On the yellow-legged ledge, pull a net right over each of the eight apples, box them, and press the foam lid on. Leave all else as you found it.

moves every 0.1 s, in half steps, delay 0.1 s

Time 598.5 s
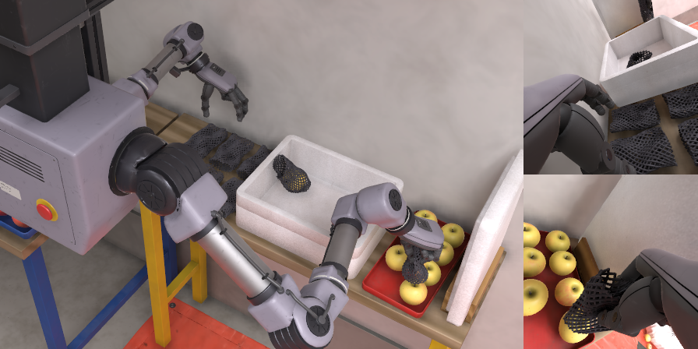C543 R603806507507600495598494519003t515533625i521551626m505550625r489540564l473538558e532770434 L489810633509599487405513530082t515501625i525405625m505405626r489460565l473463559e424767579

L466518538535520496500
L469526534534520498500
L472532529534518500500
L480534519528516498500
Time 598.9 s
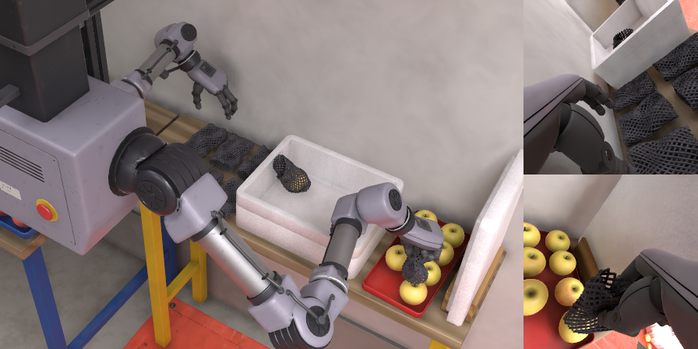C543 R602806508507600495598494519003t515533625i521551626m505550625r489540564l473538558e532770434 L482814641512599511411506545082t515501625i525405625m505405626r489460565l473463559e420770579

L486532510521512498500
L494518505
L500506500504502501500
L502500501
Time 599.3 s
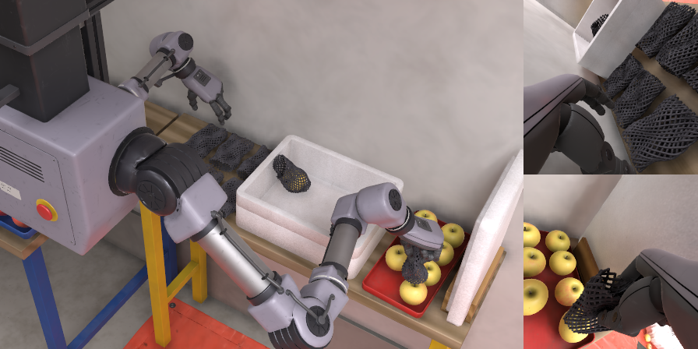C543 R602806507507600495598494519003t515533625i521551626m505550625r489540564l473538558e532770434 L480819644514597522415500552082t515501625i525405625m505405626r489460565l473463559e419772577

hold
L500500500
R500502500
R501510496505500497500
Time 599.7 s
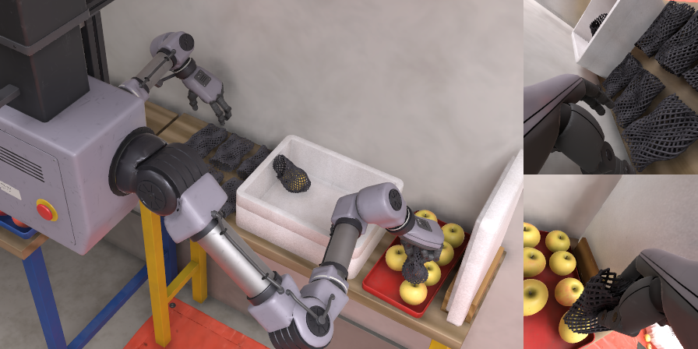C543 R602806508507600495598494519003t515533625i521551626m505550625r489540564l473538558e532770434 L480819644513597522415500552082t515501625i525405625m505405626r489460565l473463559e419772577

R500520492510500495500
R500530487511500493500
R499536491508498494500
R501538496505498497500
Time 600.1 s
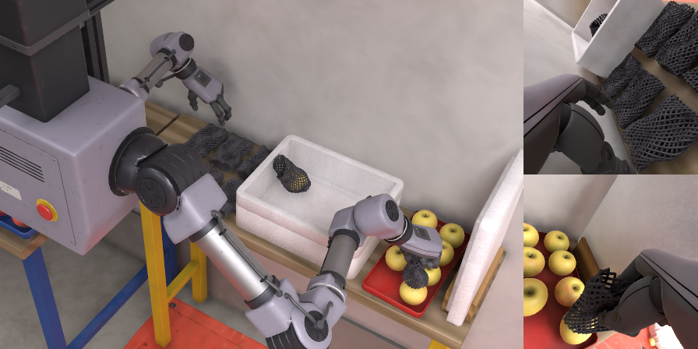C543 R603812506511599502598489519003t515533625i521551626m505550625r489540564l473538558e530770430 L480819643513597522415500552082t515501625i525405625m505405626r489460565l473463559e419772577

R502536501502500499500
R502532499
R501530496
R500528494
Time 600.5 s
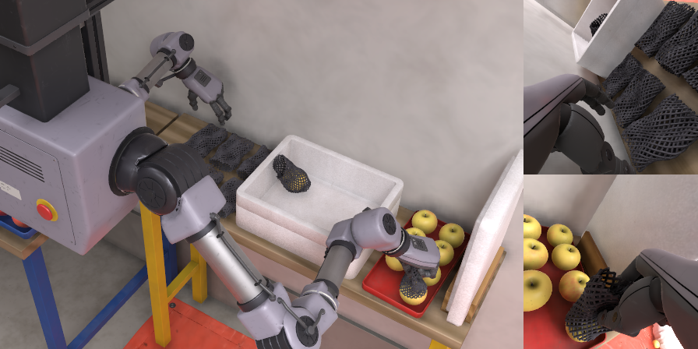C543 R603818506512599503598488518003t515533625i521551626m505550625r489540564l473538558e527773431 L480819644513597522415500552082t515501625i525405625m505405626r489460565l473463559e419772577

R500528494
R499526498
R499522504
R500518508
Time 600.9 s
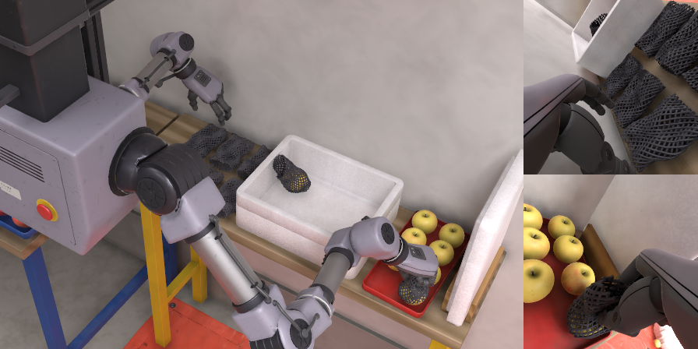C543 R603823505512599503598488518003t515533625i521551626m505550625r489540564l473538558e524776432 L480819644513597522415500552082t515501625i525405625m505405626r489460565l473463559e419772577

R500512508
hold
hold
R500500500
hold
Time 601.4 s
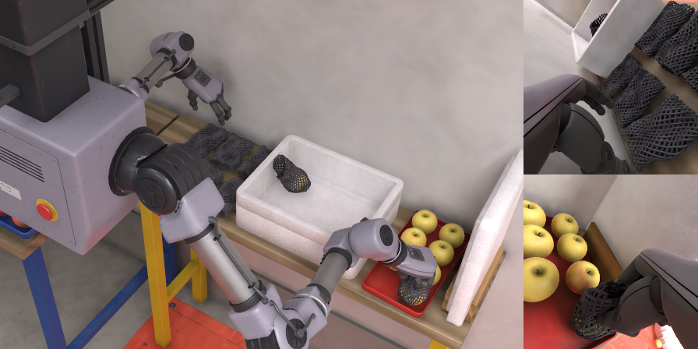C543 R603825506512599503598488518003t515533625i521551626m505550625r489540564l473538558e523779435 L480819644513597522415500552082t515501625i525405625m505405626r489460565l473463559e419772577

Rm500499500
R500502500t500499500i500505501m500506501r500500501
R501506502t500490500i501516501m500518501l500499501
R501510502t500484500i502522501m500524500r500500501
R501512504t500485499i502521499m500523499r500500501
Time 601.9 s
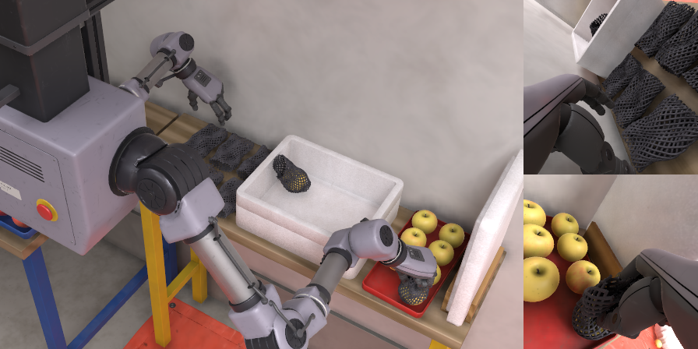C543 R603826507512599503598488518018t515528625i522560627m505561626r489540565l473538559e522779435 L480819644513597522415500552082t515501625i525405625m505405626r489460565l473463559e419772577

R502516501t500489499m500517499
R502518501t500496499m500507499
R502520501t501500500m500499500
R502520501
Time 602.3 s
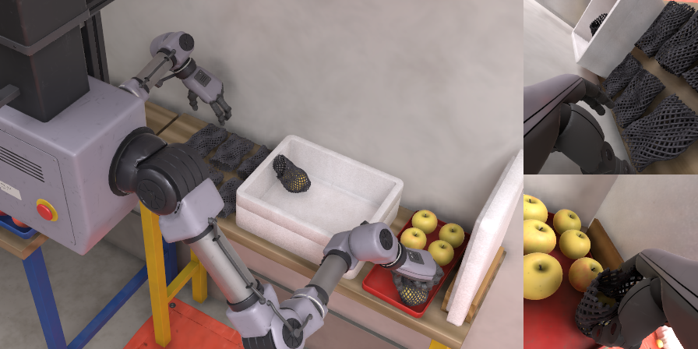C543 R604830507512599503598488518049t515515624i523578625m505580625r489540566l473537559e521782438 L480819644513597522415500552082t515501625i525405625m505405626r489460565l473463559e419772577

R502522499
R501526498i500499500m500499500
R501530498t500508500i500497500m500498500r500500498l500501499
R498530499r500500497l500500498
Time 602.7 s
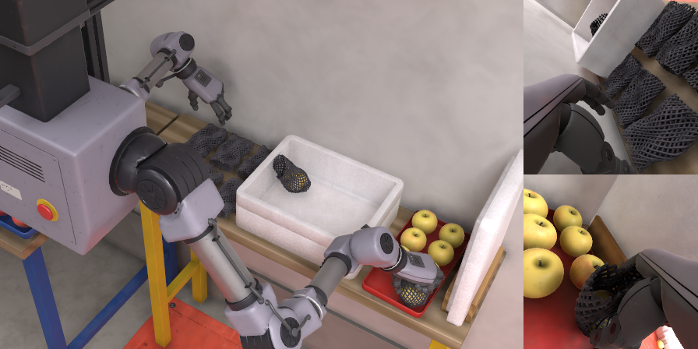C543 R604833507512599503597487519058t515509625i524581626m505583625r489540566l473537559e520783440 L480819644513597522415500552082t515501625i525405625m505405626r489460565l473463559e419772577

R501528498l500500497
R501526498t501511499r500500497
R500522500l500501498
R500514500r500501498
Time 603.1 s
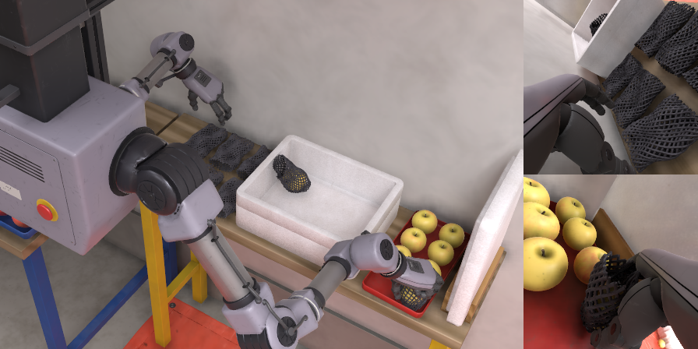C543 R605837507512599503598488519056t514511624i524581626m505583626r489540562l473538556e518785442 L480819644513597522415500552082t515501625i525405625m505405626r489460565l473463559e419772577

R500508500
hold
hold
hold
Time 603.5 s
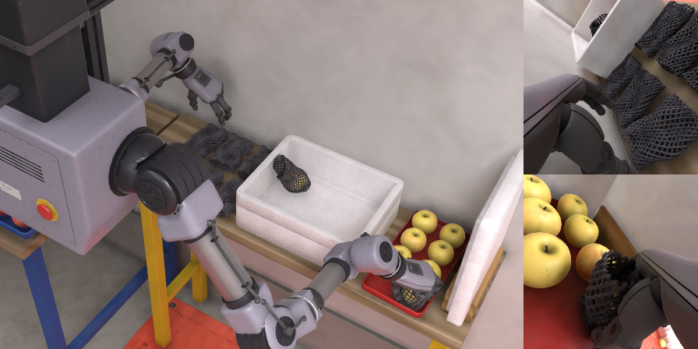C543 R605838507512599503598488518054t514512624i524581626m505582625r488541561l473538555e518785442 L480819644513597522415500552082t515501625i525405625m505405626r489460565l473463559e419772577

R500500500
R500496500t501505500i500498499m500498499r500500501
R498488499t501499501i500503500m500502500r500499503l500500502
R498478499t500494500i501507500m500506500r500499505l500499504
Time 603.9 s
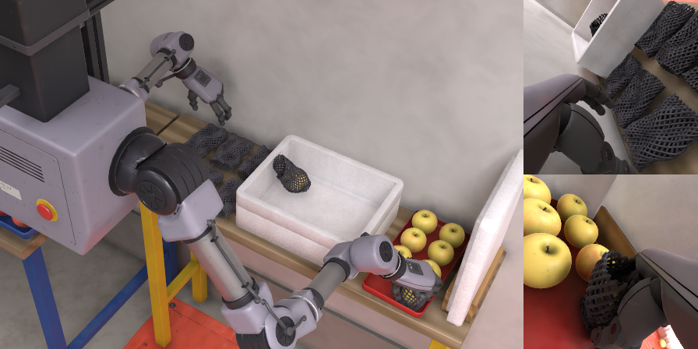C543 R605837507512599503598488518056t515511624i524582625m505582625r489541562l473538556e518785441 L480819644513597522415500552082t515501625i525405625m505405626r489460565l473463559e419772577

R496470499t500494500i501507500m500506500
R496464501t500495500i500505500
R496468499i500502500
R496476499t500499500
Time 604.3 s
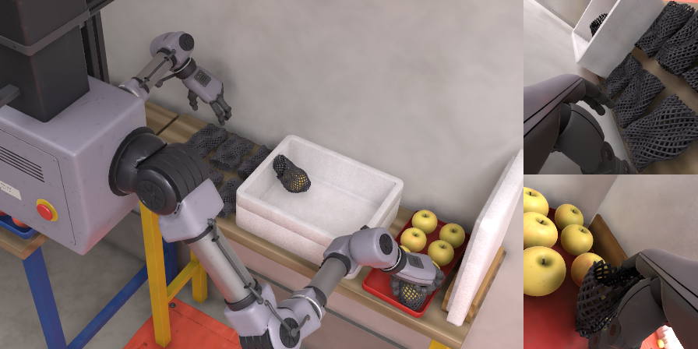C543 R604831507512599503597488518069t515505625i524589626m505588625r489540566l473537559e520783439 L480819644513597522415500552082t515501625i525405625m505405626r489460565l473463559e419772577

R498486499i500499500
Rt500501500
hold
hold
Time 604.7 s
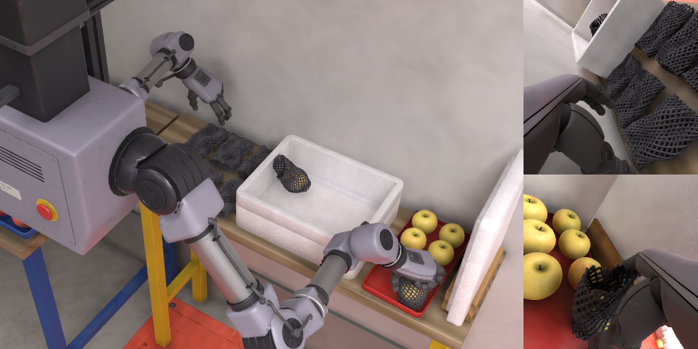C543 R604829507512599503598488518069t515505625i524588626m505588625r489540566l473537559e521781437 L480819644513597522415500552082t515501625i525405625m505405626r489460565l473463559e419772577

hold
R499502502m500499500
R501504504t500504500i500496500m500495500
R501506504t500507500i499493500m500492500
R501508502t500510500i499490500m500490500
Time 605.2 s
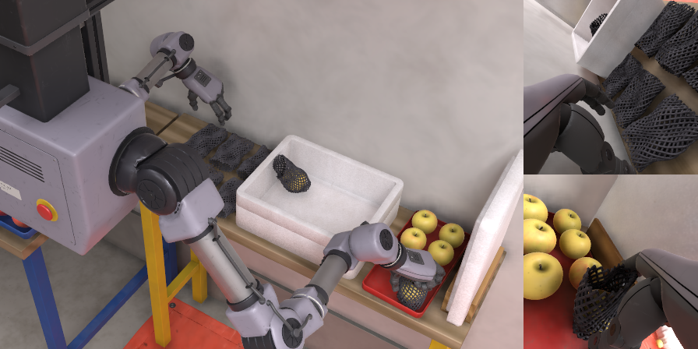C543 R604829507512599503598488518066t515506625i524587626m505587625r489540566l473537559e521782438 L480819644513597522415500552082t515501625i525405625m505405626r489460565l473463559e419772577

R501512502t500511500i499490500m500495500
R502516501i500495500m500495500
R500522500t501499500i500500499m500495500
R499526498
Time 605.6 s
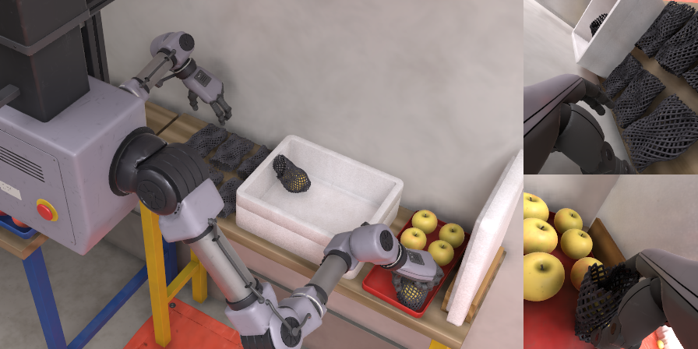C543 R604831508512599503597487519055t514510625i524581626m505580625r489540566l473537559e520783440 L480819644513597522415500552082t515501625i525405625m505405626r489460565l473463559e419772577

R498528499t501502500i500498500m500499500
R500526500t501509500i500496500m500497499r500500498l500500499
R500520500t501510500i500495500m500496499r500500497l500500497
R500514500
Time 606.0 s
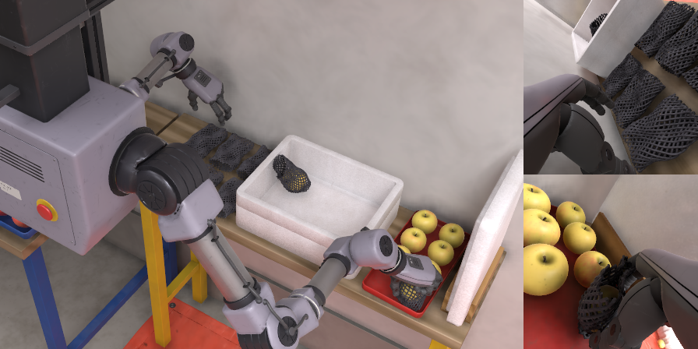C543 R605835508512599503597488519058t514508624i524582625m505579625r489540565l473537559e519785442 L480819644513597522415500552082t515501625i525405625m505405626r489460565l473463559e419772577

Rr500500497l500500497
Rr500500497l500500498
R498506499l500500498
Rr500500497l500501498
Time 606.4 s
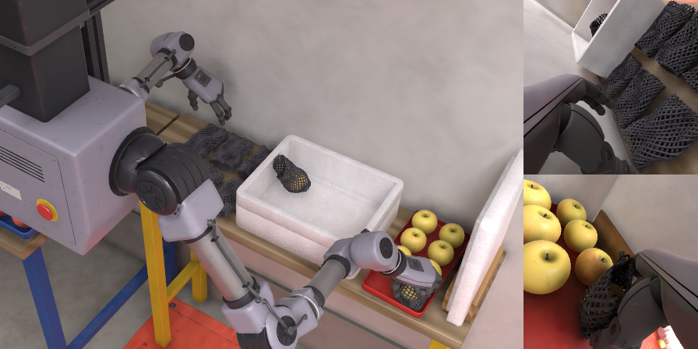C543 R605836508512599503597487518057t515508624i524582625m505579625r489540561l473537555e518785442 L480819644513597522415500552082t515501625i525405625m505405626r489460565l473463559e419772577

hold
Rr500501498
Rl500501499
Rr500501499
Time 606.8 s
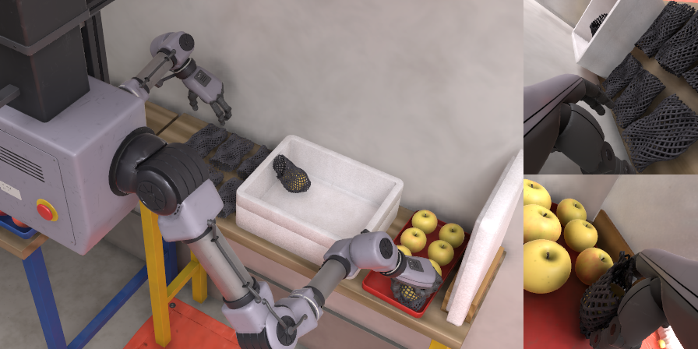C543 R605836508512599503597488518057t515509624i524582625m505579625r488541558l473538553e518785442 L480819644513597522415500552082t515501625i525405625m505405626r489460565l473463559e419772577

Rr500501499l500501499
Rt501512499i499493500m500496499
Rt501513499m500495499r500501499l500501499
Ri499492500
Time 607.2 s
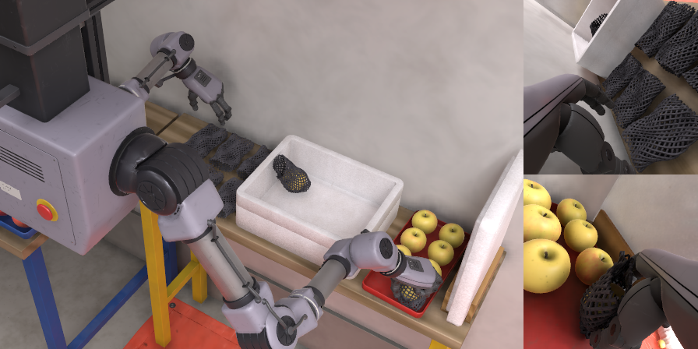C543 R605836508512599503597488518056t515509624i524582625m505579625r488542557l472540552e518785442 L480819644513597522415500552082t515501625i525405625m505405626r489460565l473463559e419772577

R498502499t501513499m500494499r500501499
R498498499l500500499
R498492499
R500482500
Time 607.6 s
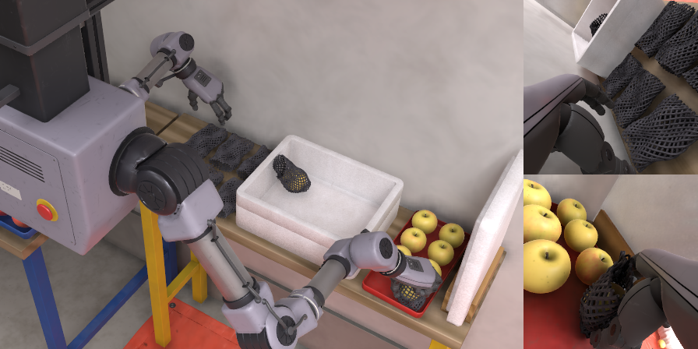C543 R604836508512599503598488518056t515510624i524582626m505579625r488543556l472540551e519785442 L480819644513597522415500552082t515501625i525405625m505405626r489460565l473463559e419772577

R500464500
R500448500
R502430501
R499422504498496501500
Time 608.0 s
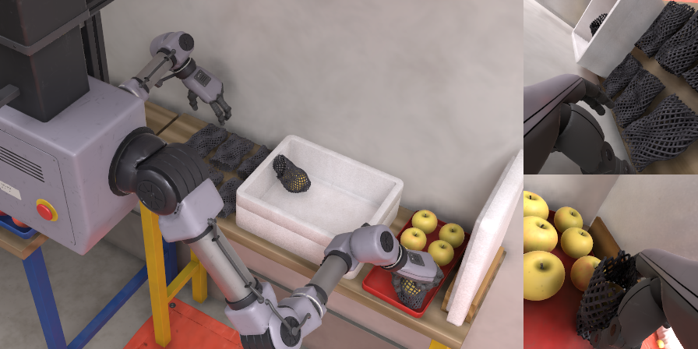C543 R604828508512599503598488518056t515509624i524582626m505578625r488543556l472540551e522780438 L480819644513597522415500552082t515501625i525405625m505405626r489460565l473463559e419772577

R491418516493488502500
R476418530490478505500
R458422548488470507500
R445430556486466506500
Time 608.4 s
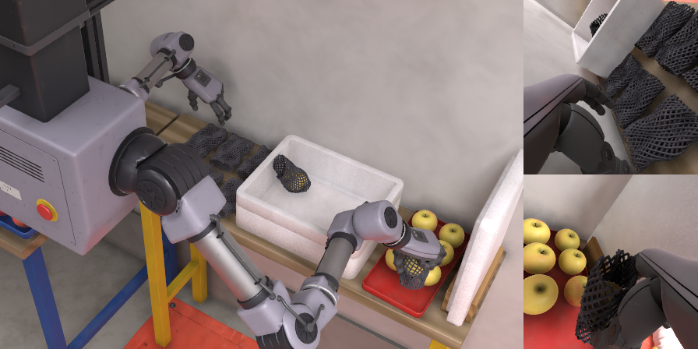C543 R601811512510599499595491529056t515509624i524582626m505578625r488543556l472540551e529774436 L480819644513597522415500552082t515501625i525405625m505405626r489460565l473463559e419772577

R435438564487464509500
R428440566487464509500
R424446565489462509500
R418454563491462510500
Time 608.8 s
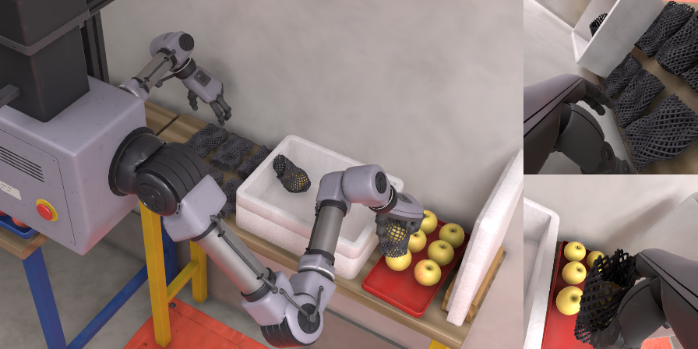C543 R587798524506599491585499552056t515510624i524582626m505578625r488543556l472540551e528781449 L480819644513597522415500552082t515501625i525405625m505405626r489460565l473463559e419772577

R415462560492464512500
R412470561494464513500 L500506500
R412476561495462511500 L499518502500504500500
R411480559495462511500 L498534499500506500500
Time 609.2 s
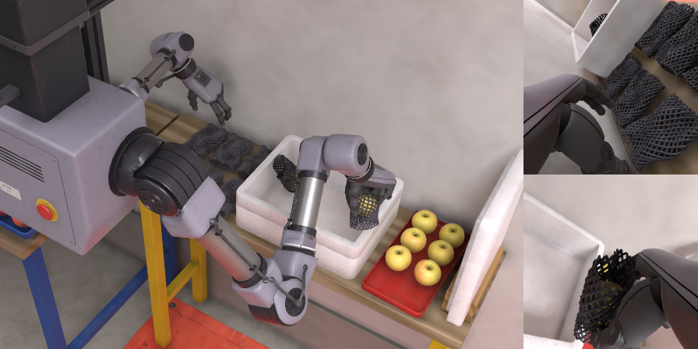C543 R570791537502599488568508573056t515510624i524582626m505578625r488543556l472540551e519789469 L480820644513597522415500552082t515501625i525405625m505405626r489460565l473463559e419772577

R414484557497462510500 L496546499500508500500
R415490560499460510500 L499552498
R419502561503460509500 L500546500500504500500
R424510563506462506500 L500538500
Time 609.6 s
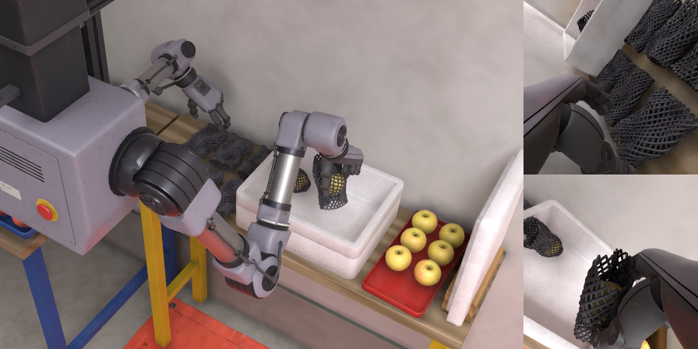C543 R552789548499599486545513588056t515510624i524582626m505578625r488543556l472540551e506793489 L480829643514597521417500556082t515501625i525405625m505405626r489460565l473463559e420770579

R426516563509462505500 L500536500
R430518564510464503500 L498534499
R434520566512464502500 L500526500
R440516561515466500500 L502516501
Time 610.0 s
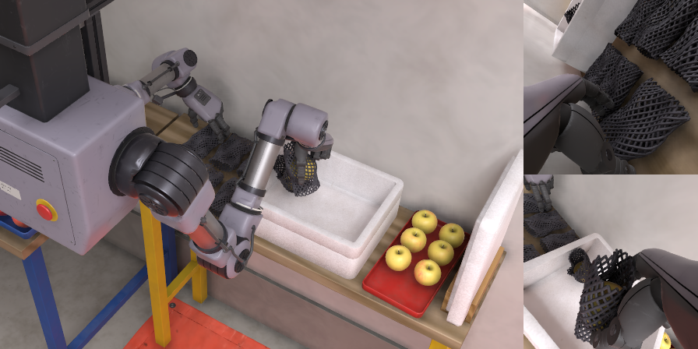C543 R537792562500600492520508598056t515510624i524582626m505578625r488543556l472540551e490793500 L479836643514597521418500557082t515501625i525405625m505405626r489460565l473463559e420767581

R451510550512472502500
R469504532508482500500
R487500517
R494500505
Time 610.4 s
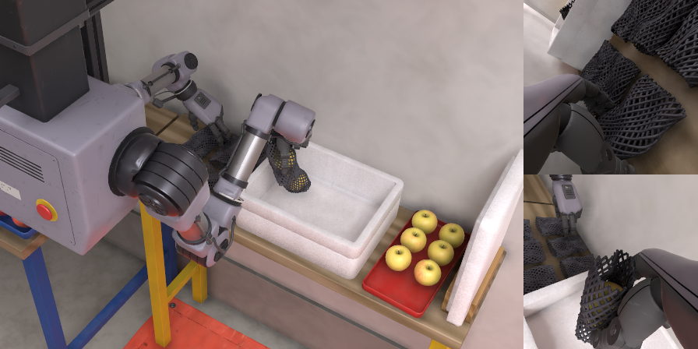C543 R529794571500600499503501600056t515510624i524582626m505578625r488543556l472540551e484792504 L480838644514597521418500557082t515501625i525405625m505405626r489460565l473463559e421767582

R500500500502500501500
hold
hold
R500520500 Lt500498500i500502500m500502500
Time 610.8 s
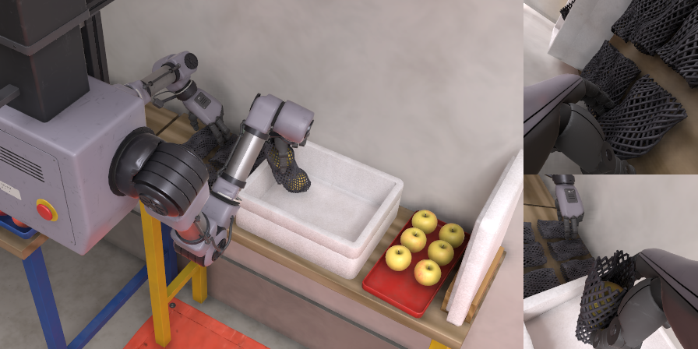C543 R528794572500600500502500600056t515510624i524582626m505578625r488543556l472540551e483793504 L480838643514597521418500557082t515501625i525405625m505405626r489460565l473463559e421767581

R500544500 Lt500495500i499506500m500506500
R498576499 Lt500492500i499509500m500509500
R498596499 Lt500490500i499510500m500510500
R498608499 Lt500490500i499510500m500511500
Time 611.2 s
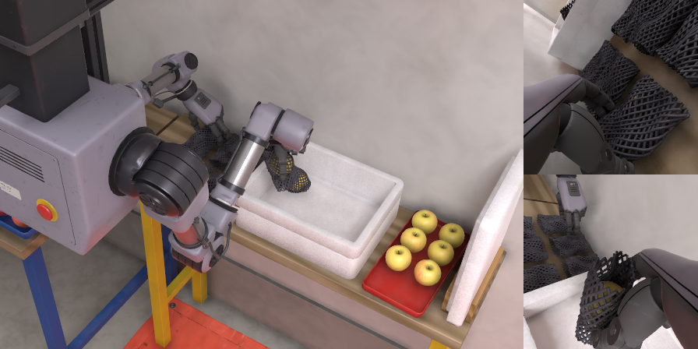C543 R528802572500600500502500600056t515510624i524582626m505578625r488543556l472540551e482794500 L480838643514597521418500557071t515496625i524411626m505411626r489460565l473463559e421767581

R501604498 Lt500490500i499511500m500511500
R500580500 Lt500490500i499511500m500511500
R500552500 Lt500491500i499511500m500511500
R500534500 Lt500491500i499511500m500511500
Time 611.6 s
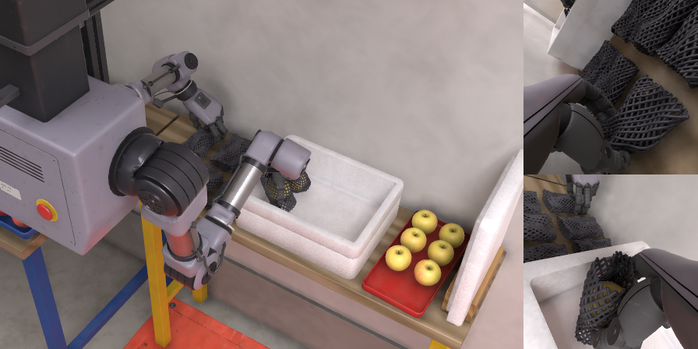C543 R528823572500600500502500600056t515510624i524582626m505578625r488543556l472540551e479798491 L480838643514597521418500557042t515483625i523426626m505426626r489460565l473463559e421767581

R502530501 Lt500490500i499511500m500511500
R500528500 Lt500489500i499506500m500506500
R500520500 Lt500490499i499506499m500506499
Lt500496499
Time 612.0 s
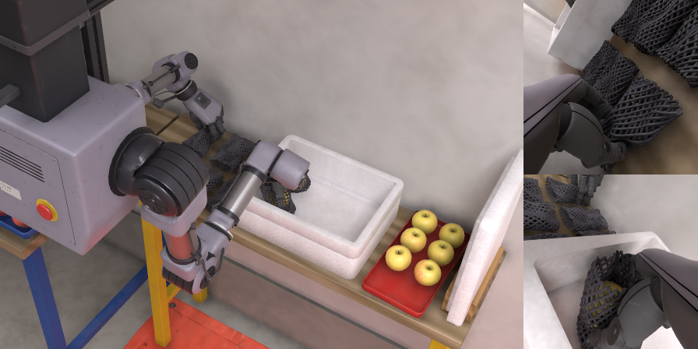C543 R528830572500600500502500600056t515510624i524582626m505578625r488543556l472540551e478798489 L480838643514597521418500557019t515471625i522437626m505437626r489460565l473463559e421767581

Lt500494498i499507499m500507498r500500498l500499498
Lt501491497i499507498m500507497r500500497l500500497
hold
Li500504499r500500497l500500498
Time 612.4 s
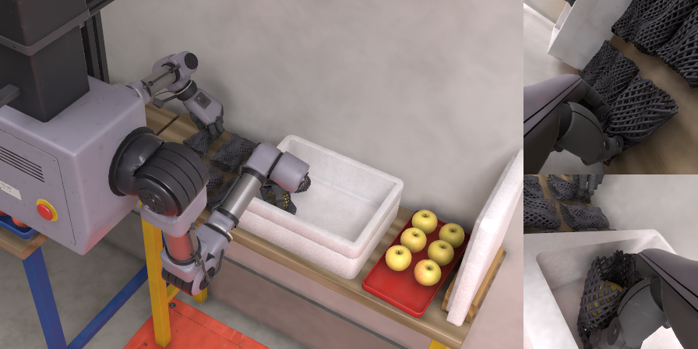C543 R528830572500600500502500600056t515510624i524582626m505578625r488543556l472540551e478798489 L480838643514597521418500557007t515465623i521443625m505444624r489459564l473462557e421767581

R500500500 Lm500503500r500500497l500500498
R500498500t501509500i500495500m500498500r500499501l500500501 Lt500495499l500500498
R500496500t500499500i500503500m500507500r500498505l500499504 Li500503499r500499497l500500498
R500494500t500491500i501510500m500515500r500499507l501497506 L500492500m500503499l500499498
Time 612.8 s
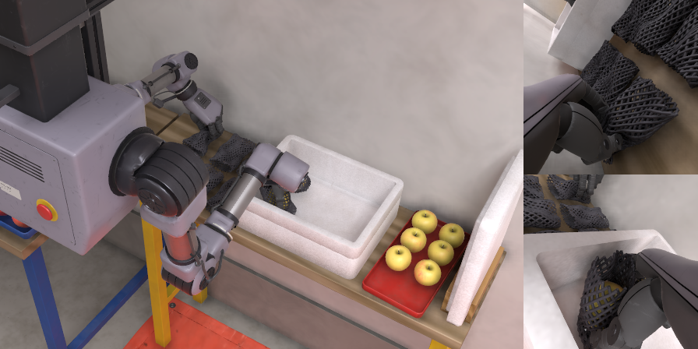C543 R528830572500600500502500600056t515509624i524583626m505579625r488543557l472540551e478798489 L480838643514597521418500557004t516464623i521445624m505445624r489459560l473463554e421767581

R500492500t500490500i501511500m500515500r500499505l501498506 L500478500t500497499r500499497l500499498
R500484500t500491500i501509500m500511500r500499505l500499505 L500462500496498499500t500499500i500502500m500502500r500499498
R500472500t500496500i500503500m500504500 L502450499492496500500t500500501i500501500m500501500r500499500l500499500
R501444502r500499503 L508444494485490502500t500501500r500500502l500499501
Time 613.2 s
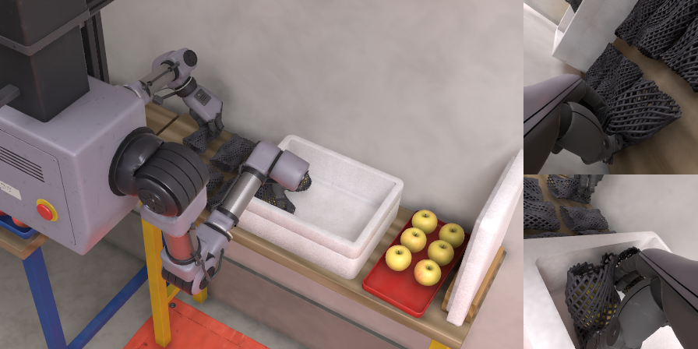C543 R528828571500600500502500600081t515499624i525595626m505595626r489541564l473538559e478798490 L480832643514597520417501556005t515465623i521445625m505445625r488458557l473462552e420769580

R501414502 L517448486474482503500i500501500r500501503l500500502
R504394501499502502500 L522456477468478503500t500499500m500501500r500501503l500501503
R505390504499504502500 L523464472466478502500t500499500r500501503
R513396512498514508500 L526472468466478502500t500499500r500501503l500500502
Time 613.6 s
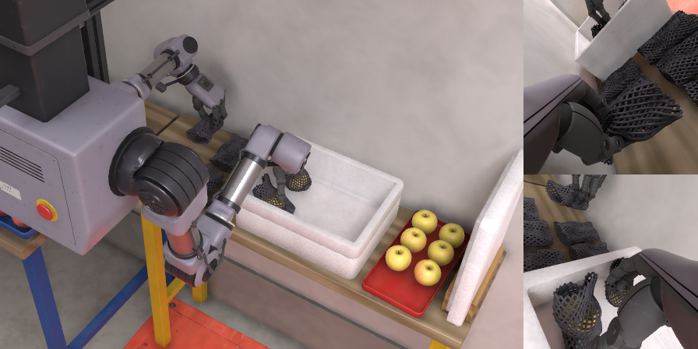C543 R529810572500600500503500600081t515499624i525594626m505595626r489540566l473538560e481795497 L483822639511599504411508544006t515466624i521445625m505445625r488459560l473462555e421767581

R524404524496528513500 L527478466467478505500l500500502
R535410538495536515500 L527480466467480505500r500500502
R537418545498538514500 L529480465466480502500
R535422548498538514500 L531480468466478502500
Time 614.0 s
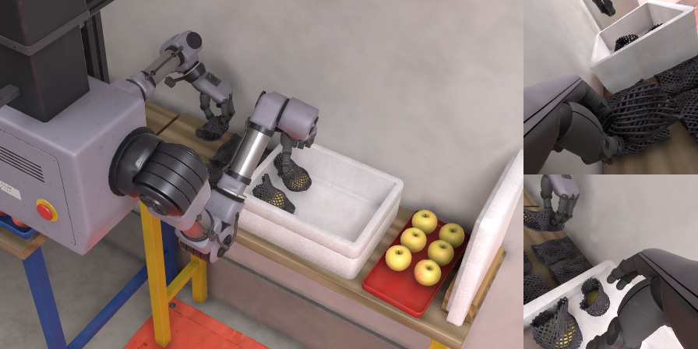C543 R533790577491600499522503597081t515499624i525594626m505595626r489540566l473538560e490788511 L488818631509598482405514528006t515466624i521446625m505445625r489459563l473462557e423766580

R535424548496538511500 L531480468467478505500r500500501l500500501
R535424548496538511500 L530482469467480505500
R533426548498538512500 L532482472466480502500i500500501
R531432543499534510500 L532482472466480502500
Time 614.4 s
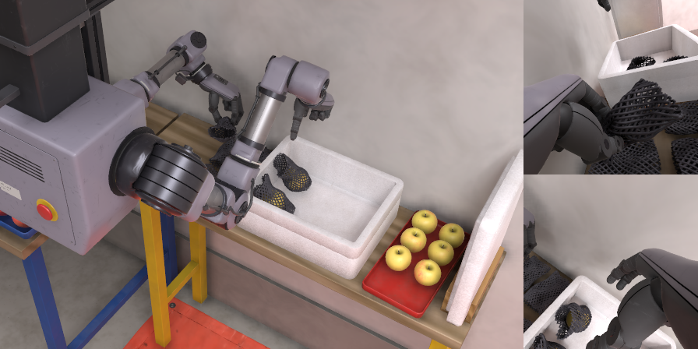C543 R540775587482598501547508588081t515499624i525594626m505595626r489540566l473538560e497776524 L495814624511591461402516509006t515466624i521446625m505446625r489459564l473462558e425765579

R527444535498530508500 L533482473467480505500
R516464522498520506500 L533482473467480505500i500501499
L533482474467478505500
L531484474467478505500
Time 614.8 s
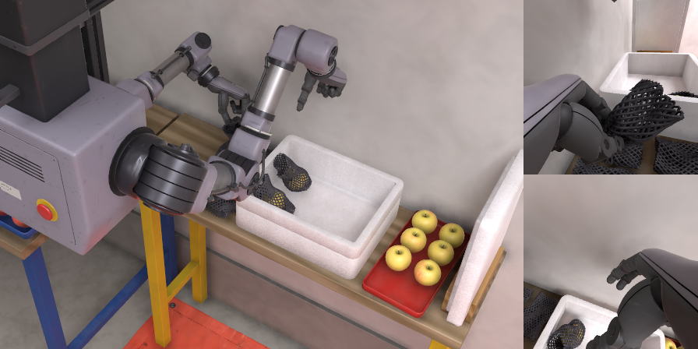C543 R545765594477597503562512578081t515499624i525594626m505595626r489540566l473538560e500769530 L501810618515582444401513494006t515466624i521445626m505446625r489459564l473462558e427764579

L531486474465480504500
R500500500 L535484475466480502500
L536482478465480504500
L535484475467482505500
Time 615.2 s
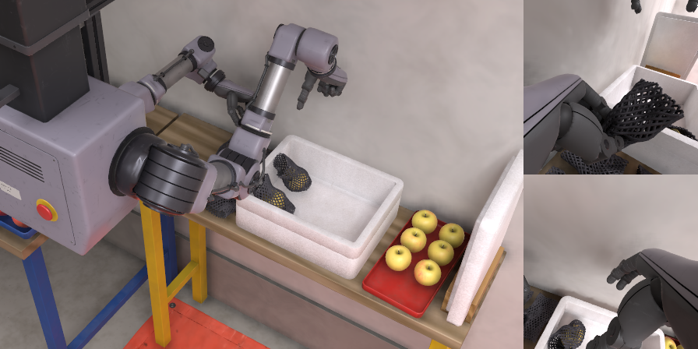C543 R545765594477597504562512578081t515499624i525594626m505595626r489540566l473538560e500769530 L509805612523565427403506475006t515466624i521446625m505446625r489459564l473462558e429765576

L534484477467482505500
L534486477465482504500
L534486477465480504500
L534488479465480504500
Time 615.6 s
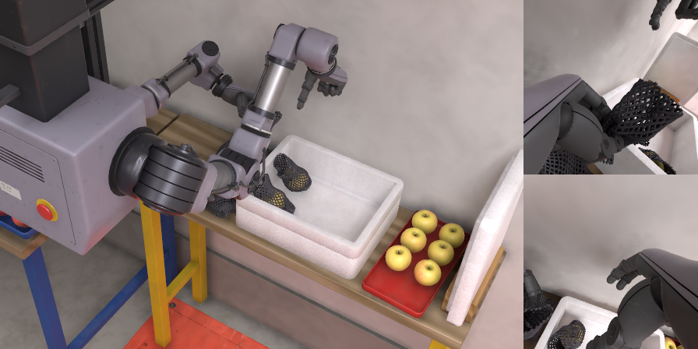C543 R545765594477597504562512578081t515499624i525594626m505595626r489540566l473538560e500769530 L516801607531547417408494462006t515466624i521446625m505446625r489459564l473462558e431766574

L534488477465482504500
L536486478465482504500
L536486479465482504500
L530490484472486504500
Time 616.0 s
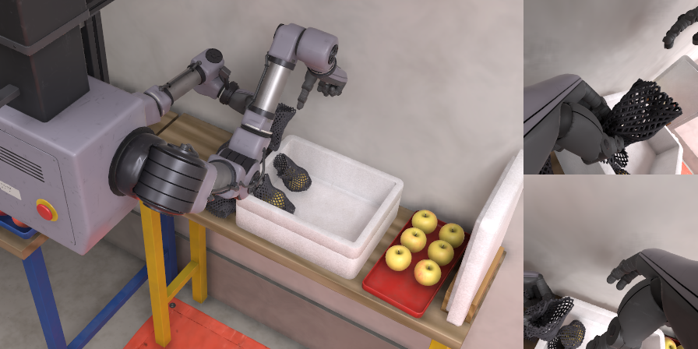C543 R545765594477597504562512578081t515499624i525594626m505595626r489540566l473538560e500769530 L523798602540529413413482454006t515466624i521446625m505446625r489459564l473462558e432767571

L523492486479490502500
L513494491487494500500
L505500497
hold
